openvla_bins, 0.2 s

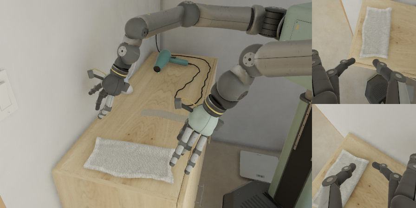R -202 22 911, -48 83 30, -35 -49 80, 39, tips 0 -29 145, 23 103 129, 0 28 147, -23 101 131. L 72 114 743, -50 69 53, 15 -54 83, 42, tips 0 31 145, 23 -103 129, 0 -29 147, -23 -103 129. Camera 655, 0 -85 -53

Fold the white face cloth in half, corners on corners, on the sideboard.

done
